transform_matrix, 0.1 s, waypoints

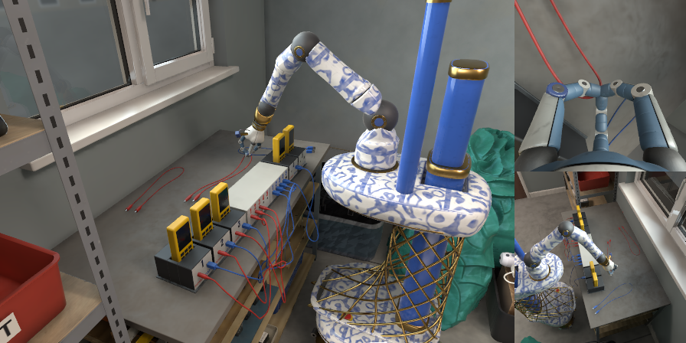R 618 -65 824, 42 1 -91, 45 -87 20, 0, tips 0 -6 134, 4 3 134, -6 6 133. Base. Camera -112 1193 1501, 42 -78 -47, -89 -46 -4
matrix: 0.785 0.453 0.423 0.618 0.497 -0.868 0.007 -0.065 0.370 0.205 -0.906 0.824; gripper: 0.000; thumb: 0.000 -0.006 0.134; index: 0.004 0.003 0.134; middle: -0.006 0.006 0.133
base: 0.000 0.000 0.000

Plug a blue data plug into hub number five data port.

matrix: 0.792 0.457 0.406 0.616 0.498 -0.867 0.003 -0.070 0.353 0.199 -0.914 0.812; thumb: 0.000 0.006 0.125; index: -0.009 -0.006 0.121; middle: 0.006 -0.003 0.123
base: 0.000 -0.001 0.000
